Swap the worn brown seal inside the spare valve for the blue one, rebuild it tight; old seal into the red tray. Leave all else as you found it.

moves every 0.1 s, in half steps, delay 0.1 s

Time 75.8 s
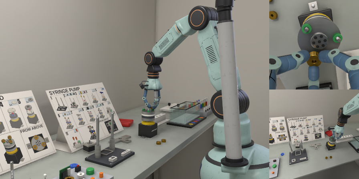C507 R526567611501600500451500587016t500483646i514508646m486507646e574460554

R500500500500384498500
R500498502500382498500
R500498502500384500500
R500500500500384500500
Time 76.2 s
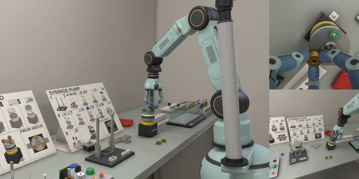C507 R526567611501600500402501518016t500483646i514508646m486507646e574460554

R500500500500382500500
R500498500500384498500
R500498500500384498500
R500500500500384500500
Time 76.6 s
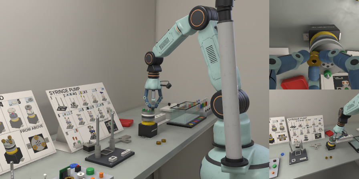C507 R526567611501600500423501436016t500483646i514508646m486507646e574460554

R500500500500382500500
R500498500500382500500
R500500500500384498500
R500500500500392498500t500509496i489493494m513494494
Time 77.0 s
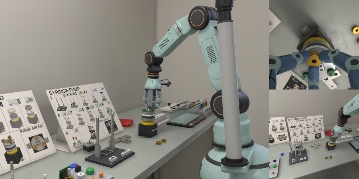C507 R526567611500600500501500400016t500483646i514508646m486507646e574460555

R500498500500430500500t500503499i496498498m505498498
R500500500500470500500t500499500i501500500m499500500
R500500500t500497500i503501500m497501500
Rt500497500i503501500
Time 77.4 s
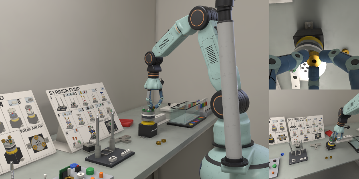C507 R526567611501600500543500410020t500482647i515509646m484508647e574460555

hold
Rm499501500
R500500500500508500500m499501500
R500500500500548502500i501500500m499501500
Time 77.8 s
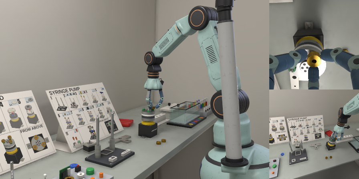C507 R526567612501600500541500409024t500479647i517510646m482509647e574460555

R500500500500592502500m499501500
R500500500500614500500t500499500
R500500500500618500500
R500500500500616500500
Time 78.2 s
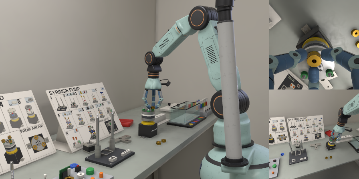C507 R526567612500600500465500406026t500479647i518510646m481510647e574460554

R500500500500618500500
R500500500500616500500
R500500500500616500500i500501500
R500500500500616502500
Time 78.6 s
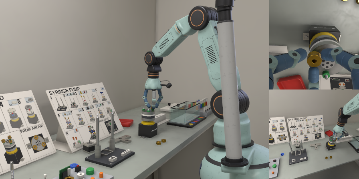C507 R526567611501600500405501468026t500479647i518510646m481510647e574460555

R500500500500616502500
R500500500500616500500
R500500500500618500500
R500500500500616500500
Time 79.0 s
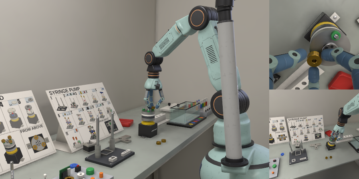C507 R526567611501600500415500552026t500479647i518511646m481510647e574460554

R500500500500618500500
R500500500500618502500
R500500500500616502500
R500500500500616500500
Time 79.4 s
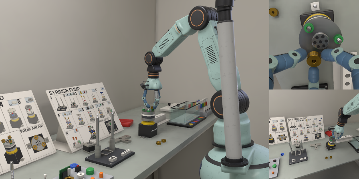C507 R526567611500600500487500599026t500479647i518511646m481510647e575460554

R500500500500616500500
R500500500500618500500
R500500500500616500500
R500500500502616500500
